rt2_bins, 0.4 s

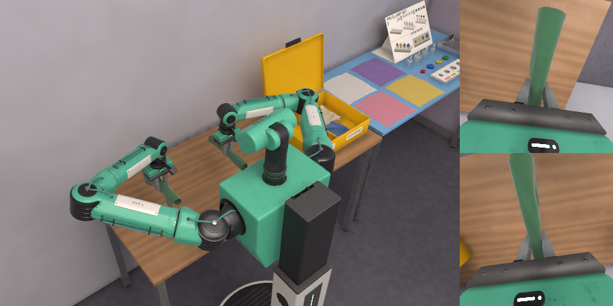R 500 -143 206, 0 1 -100, 2 100 1, 21. L 503 196 209, 0 -1 -100, 1 100 -1, 26. Base. Camera -664 731 1519, 59 -45 -67, -62 -79 -1

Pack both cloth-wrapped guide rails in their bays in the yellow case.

0 128 128 128 128 128 128 230 128 128 128 128 128 128 217 128 117 128
